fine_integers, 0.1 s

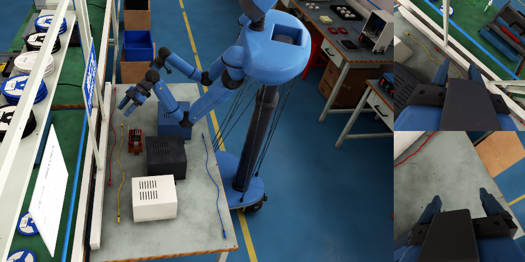R 639 -126 148, 39 0 -92, 0 -100 0, 94. L 565 428 318, 46 59 -66, 83 -56 7, 48. Base. Camera -24 1513 1352, 14 -71 -69, -96 -27 9
63933,-12634,14832,30761,42,6219,9400,56514,42805,31763,-22775,-12585,-10774,4800,0,0,0

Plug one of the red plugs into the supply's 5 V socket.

63983,-12642,14785,30764,41,6209,9400,57090,45086,29630,-21668,-14537,-8551,4800,-5,-4,0
